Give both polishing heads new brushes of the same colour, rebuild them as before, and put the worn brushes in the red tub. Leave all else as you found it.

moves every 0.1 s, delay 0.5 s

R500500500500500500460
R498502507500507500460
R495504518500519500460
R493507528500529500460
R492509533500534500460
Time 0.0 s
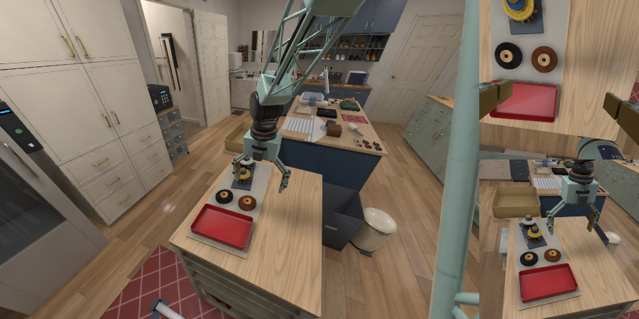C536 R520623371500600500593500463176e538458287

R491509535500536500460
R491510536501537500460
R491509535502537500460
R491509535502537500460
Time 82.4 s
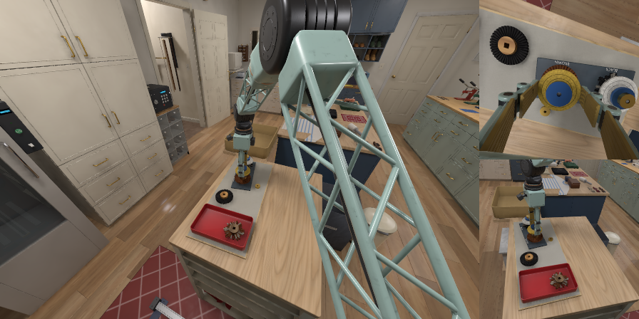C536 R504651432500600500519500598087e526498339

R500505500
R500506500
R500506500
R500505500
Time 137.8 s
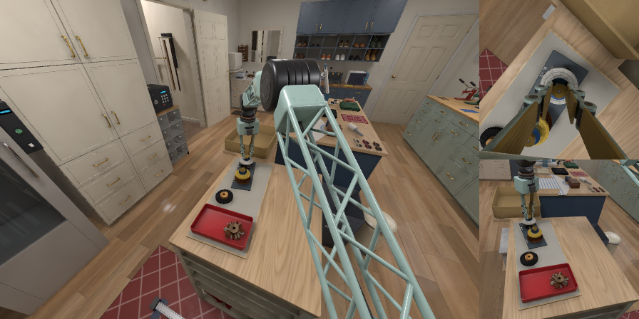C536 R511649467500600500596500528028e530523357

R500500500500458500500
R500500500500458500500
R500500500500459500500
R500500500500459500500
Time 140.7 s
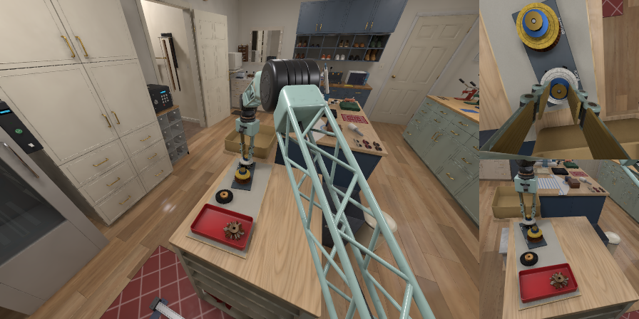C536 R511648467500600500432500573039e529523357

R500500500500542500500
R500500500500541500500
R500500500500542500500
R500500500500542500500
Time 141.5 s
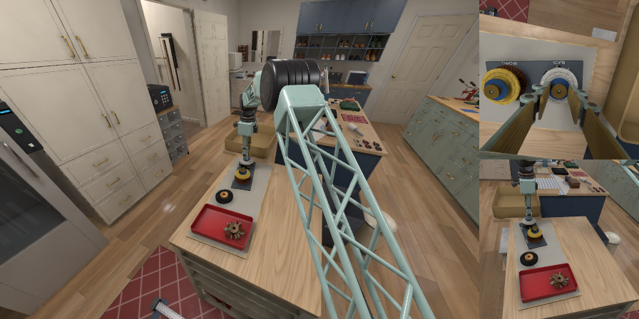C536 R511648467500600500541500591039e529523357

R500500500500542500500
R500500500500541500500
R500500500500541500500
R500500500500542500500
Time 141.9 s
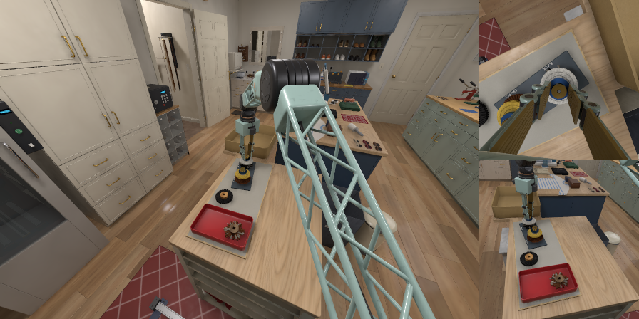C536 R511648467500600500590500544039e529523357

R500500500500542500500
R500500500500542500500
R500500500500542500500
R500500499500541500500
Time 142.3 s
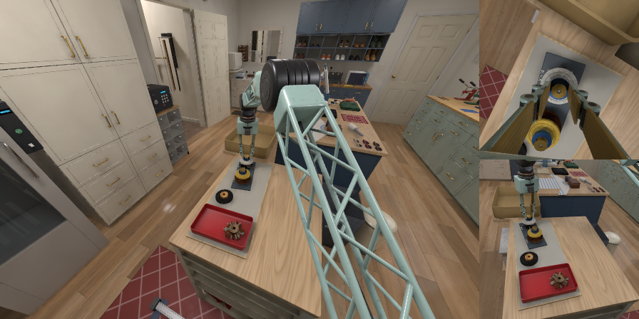C536 R511648467500600500600500491039e529523357

R500500500500541500500
R500500500500542500500
R500500500500542500500
R500500500500541500500
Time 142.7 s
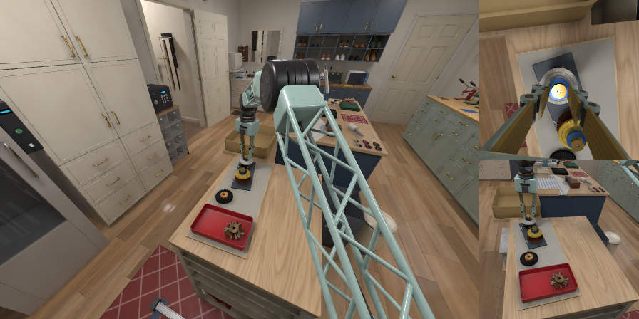C536 R511648467500600500569500428039e529523357

R500500500500541500500
R500500500500542500500
R500499500500542500500
R500500500500542500500
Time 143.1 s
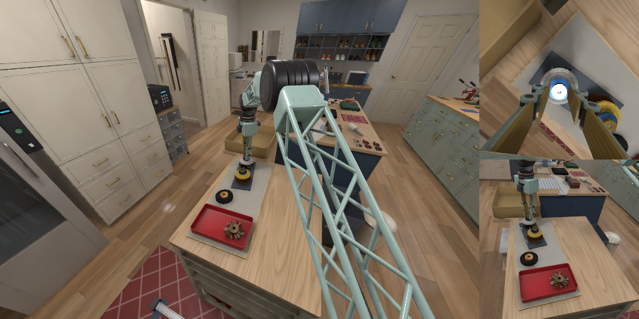C536 R511648466500600500514500401039e529523357

R500501500500542500500
R500500500501542500500
R500500500500536500500
R500499499500521500500
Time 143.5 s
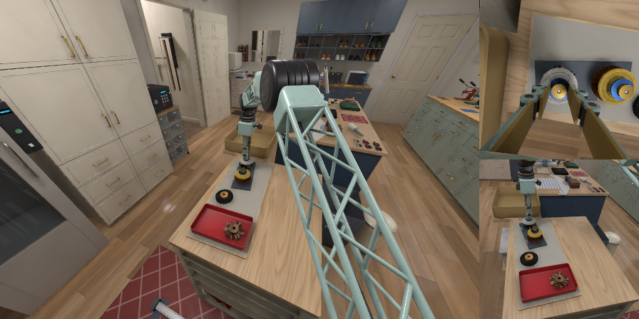C536 R511648467500600500461500408039e529523358

hold
R500500500
R500500501500499500481
hold
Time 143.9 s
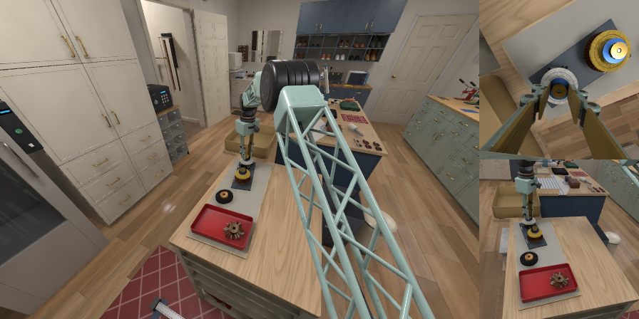C536 R511648466500600500411500454039e530523357

hold
hold
hold
hold
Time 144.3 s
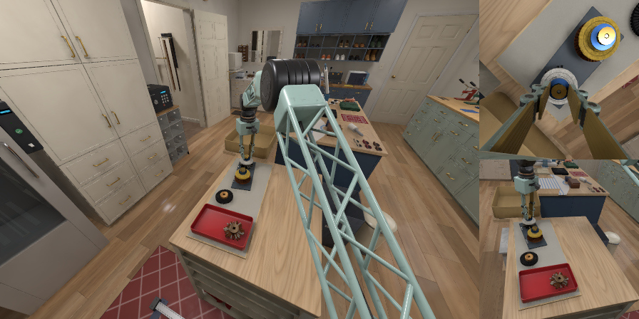C536 R511648466500600500406500465039e530523357

hold
hold
R500500500500483500500
R500500500500465500500
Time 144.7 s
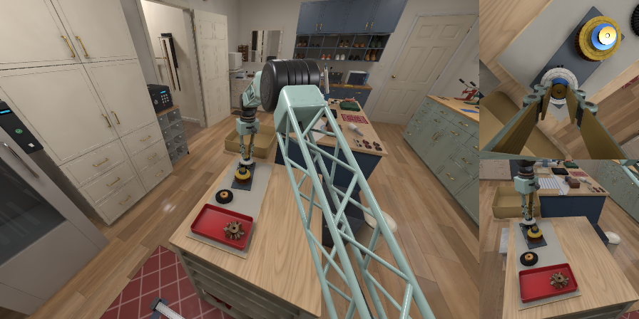C536 R511648467500600500406500465031e530523357

R500500500500458500500
R500500500500458500500
R500500500500459500500
R500500500500458500500
R500500500500458500500
R500500500500458500500
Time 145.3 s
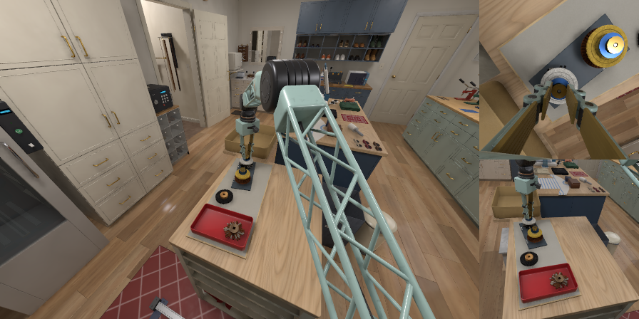C536 R511648467500600500418500443030e530523357

R500500500500458500500
R500500500500459500500
R500500500500459500500
R500500500500458500500
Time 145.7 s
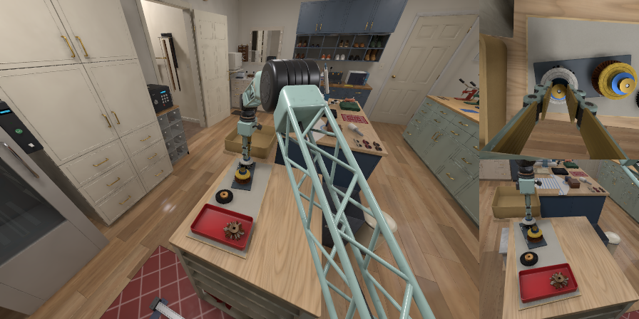C536 R511648467500600500475500403030e529523357

R500500500500458500500
R500500500500458500500
R500500500500458500500
R500500500500458500500
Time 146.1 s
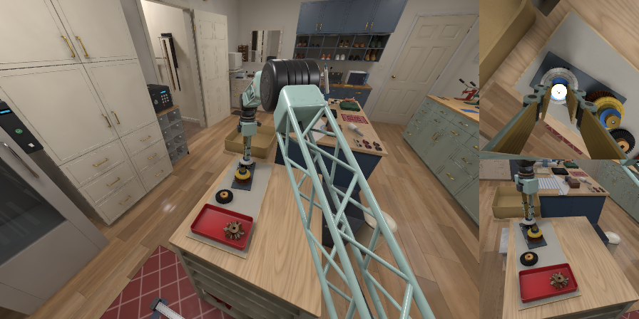C536 R511648467500600500528500404030e529523357

R500500500500458500500
R500500500500458500500
R500500500500459500500
R500500500500458500500
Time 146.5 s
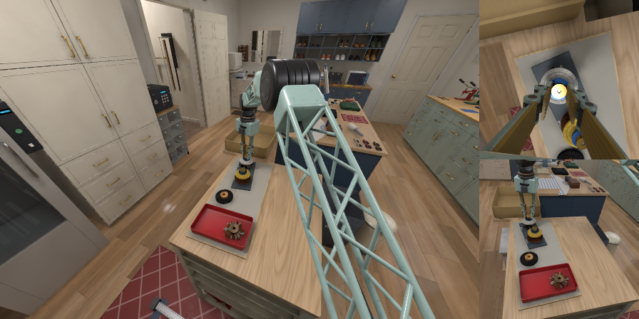C536 R511648467500600500584500445030e529523357

R500500500500458500500
R500500500500458500500
R500500500500458500500
R500500500500458500500
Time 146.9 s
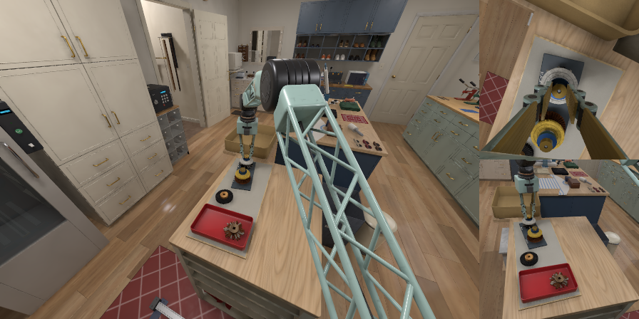C536 R511648467500600500600500505030e529523357

R500500500500458500500
R500500500500458500500
R500500500500459500500
R500500500500458500500
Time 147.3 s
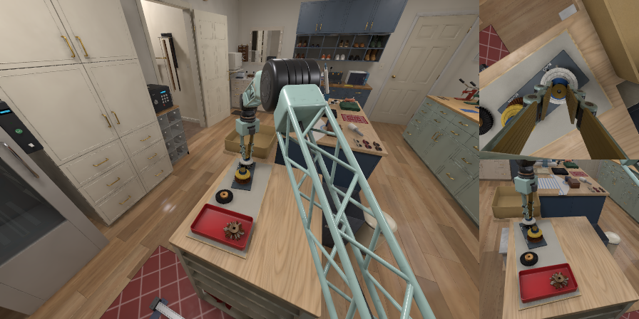C536 R511648467500600500578500562030e530523357

R500500500500458500500
R500500500500458500500
R500500500500458500500
R500500500500459500500
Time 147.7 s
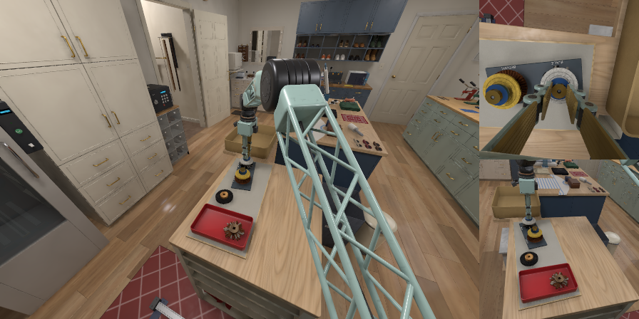C536 R511648467500600500527500596030e530523357

R500500500500459500500
R500500500500458500500
R500500500500458500500
R500500500500458500500
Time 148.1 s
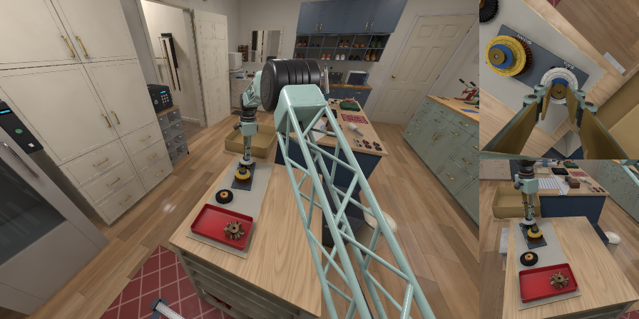C536 R511648467500600500473500596030e530523357

R500500500500458500500
R500500500500464500510
R500500500500479500508
R500500500500493500500
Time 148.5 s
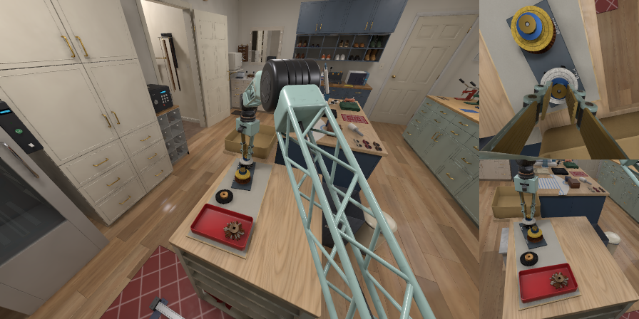C536 R511648467500600500422500563030e530523357

hold
hold
hold
hold
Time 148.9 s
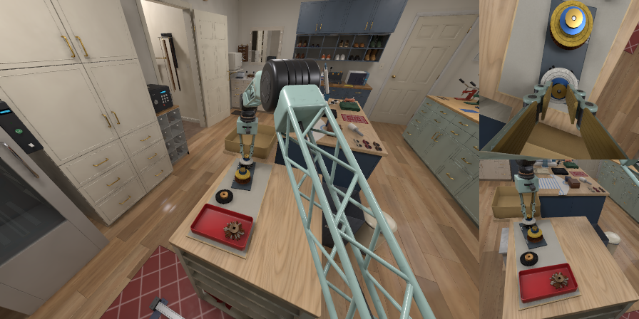C536 R511648467500600500400500504030e530523357

hold
R500500500500517500500
R500500500500535500500
R500500500500542500500
R500500500500542500500
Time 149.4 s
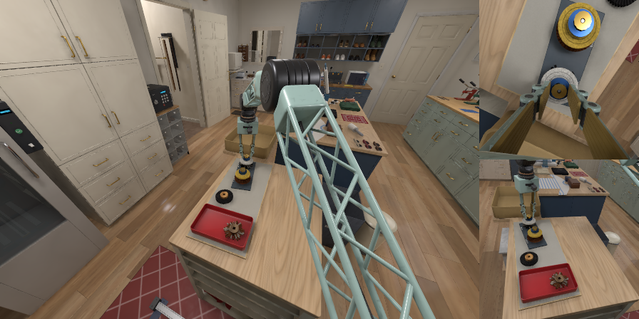C536 R511648467500600500400500502039e530523357

R500500500500542500500
R500500500500542500500
R500500500500542500500
R500500500500542500500
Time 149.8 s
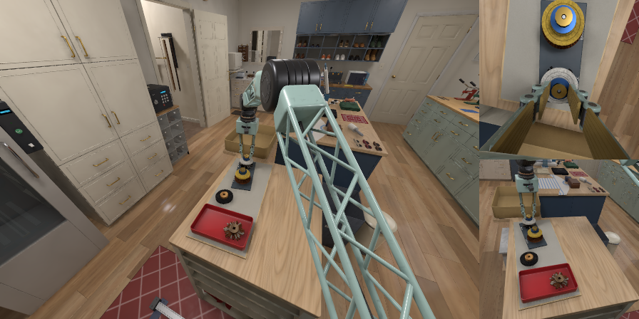C536 R511648467500600500409500541039e530523357

R500500500500541500500
R500500500500541500500
R500500500500542500500
R500500500500542500500
